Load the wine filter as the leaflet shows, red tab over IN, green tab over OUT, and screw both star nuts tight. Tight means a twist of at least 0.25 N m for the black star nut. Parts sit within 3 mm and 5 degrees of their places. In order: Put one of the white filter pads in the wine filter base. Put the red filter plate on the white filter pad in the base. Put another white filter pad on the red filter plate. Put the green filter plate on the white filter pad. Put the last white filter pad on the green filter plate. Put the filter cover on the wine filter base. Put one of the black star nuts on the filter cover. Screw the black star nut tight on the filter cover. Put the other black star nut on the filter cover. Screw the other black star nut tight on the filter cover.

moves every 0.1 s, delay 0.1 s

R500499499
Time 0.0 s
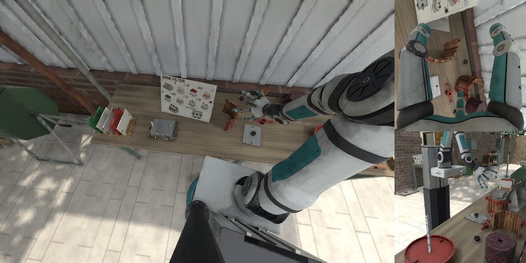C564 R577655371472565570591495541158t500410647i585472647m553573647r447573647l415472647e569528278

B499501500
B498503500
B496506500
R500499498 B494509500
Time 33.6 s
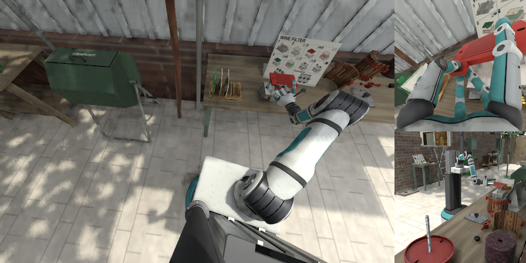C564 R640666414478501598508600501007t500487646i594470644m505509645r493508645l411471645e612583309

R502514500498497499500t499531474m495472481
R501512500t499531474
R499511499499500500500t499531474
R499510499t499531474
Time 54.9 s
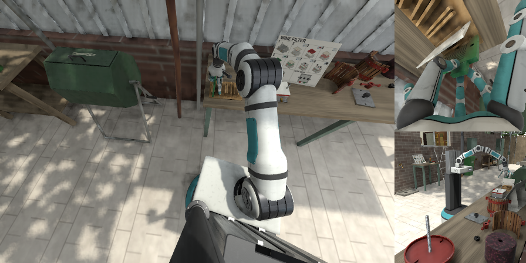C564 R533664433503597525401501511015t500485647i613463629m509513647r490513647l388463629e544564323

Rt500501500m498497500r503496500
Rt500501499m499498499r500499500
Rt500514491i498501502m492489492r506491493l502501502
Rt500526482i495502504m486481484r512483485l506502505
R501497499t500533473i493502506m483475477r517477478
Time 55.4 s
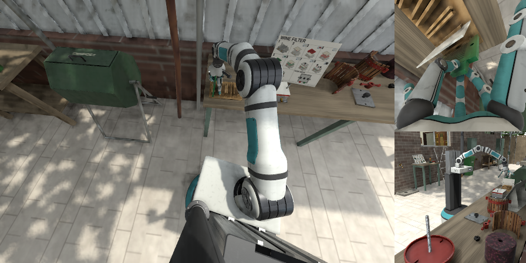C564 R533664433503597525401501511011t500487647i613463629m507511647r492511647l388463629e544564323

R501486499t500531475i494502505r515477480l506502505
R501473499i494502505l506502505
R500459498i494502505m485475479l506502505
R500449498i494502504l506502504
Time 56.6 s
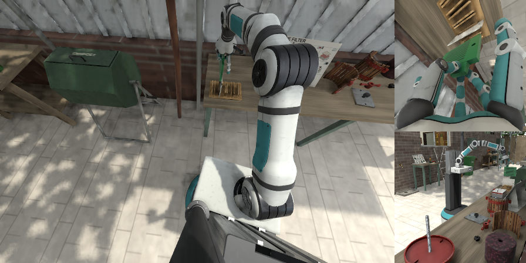C564 R542623431508593537400507503007t500489645i592470644m506510646r493510645l408470644e549546308

R540498491511489489500l501501500
R540497491511489489500
R540497491511489489500
R541498491511488488500
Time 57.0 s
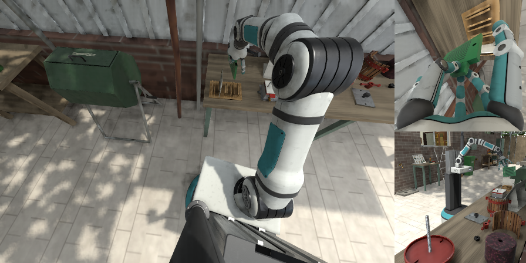C564 R559623429514584552404524488007t500489645i589471645m506510646r493510645l409471644e553538299

R542499491510488488500
R542500491510489488500m487475479r513476480l501500501
R543502491510489488500
R544503491510489488500
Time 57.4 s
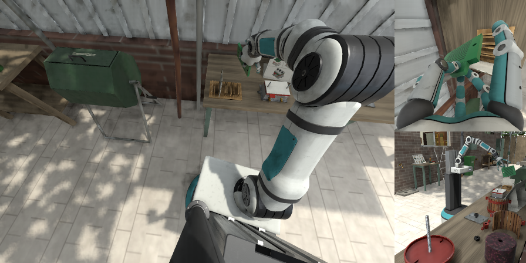C564 R579623426518571568414545476007t500489646i589471645m506510646r493510645l410471645e560533291

R547506490510489488500
R549508490510489488500
R551511490509489488500
R552513491509489487500
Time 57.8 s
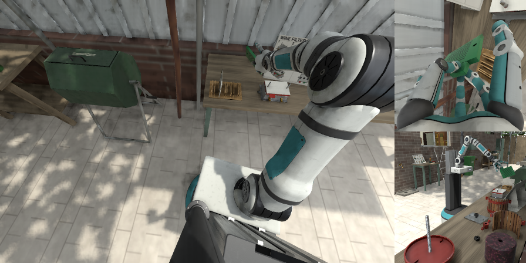C564 R596626423517559579426560470007t500489646i589471645m506510646r494510645l411471645e565533290

R552517490509489488500
R552519490510489489500
R550522490510490490500m488475480r512476480
R549524491510491490500
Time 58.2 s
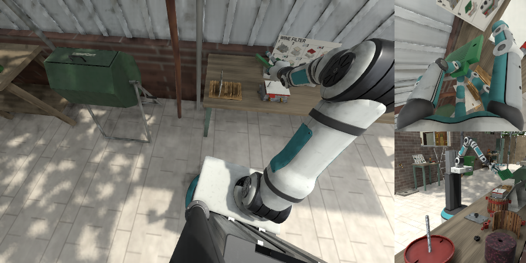C564 R617633419512546588444576468007t500489646i589471645m506510646r494510645l411471645e576538294

R548525491511491490500
R548526491512491490500
R547526491512491490500
R546526491513491490500
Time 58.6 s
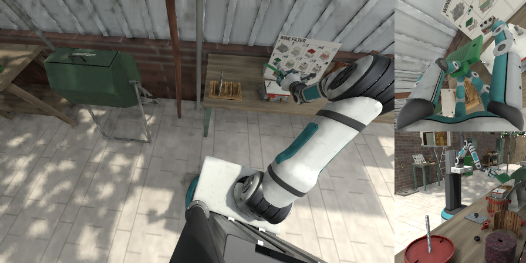C564 R637644416505532595460588473007t500489646i589471645m506510646r494510645l411471645e593550300

R543524492514491490500
R540523492514491490500r511475480
R533524494514491489500
R525526495514492490500
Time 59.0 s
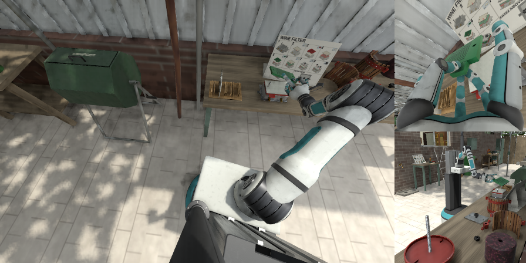C564 R655654413495514599477596485007t500488646i589471645m506510646r494510645l411471645e610570303

R515525497512493492500
R507521498509494494500
R501512498505497496500
Rm489474480r510475481
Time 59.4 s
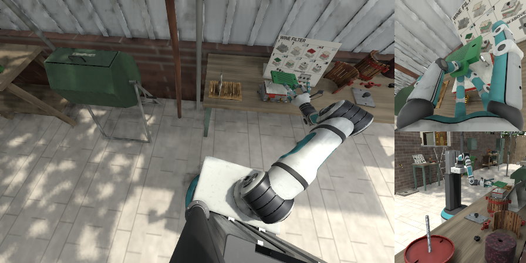C564 R663665412484499599490600500007t500488646i589471645m506510646r494510645l411471645e619591305

R499498499501500500500
R499498500
hold
hold
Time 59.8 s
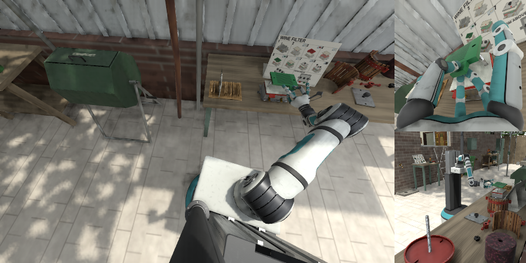C564 R663666412483498599492600501007t500488646i589471645m506509646r494510645l411471645e620593305

hold
R498498499
hold
R498498499
Rm490475481r509475481
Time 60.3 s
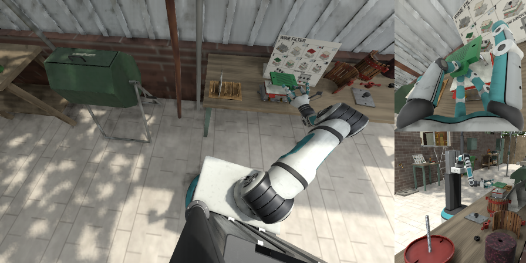C564 R662666412483498599492600501007t500488646i589471645m506509646r494510645l411471645e620593305

hold
hold
R499505500500499499500
R500512501498497497500
R500514500
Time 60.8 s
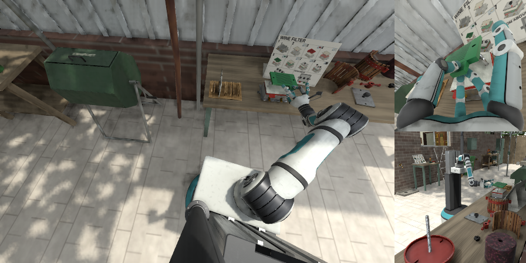C564 R662667412483498598492600500007t500488646i589471645m506509646r493510645l411471645e620593305

R500512499
R499511499499500500500
R499511499
hold
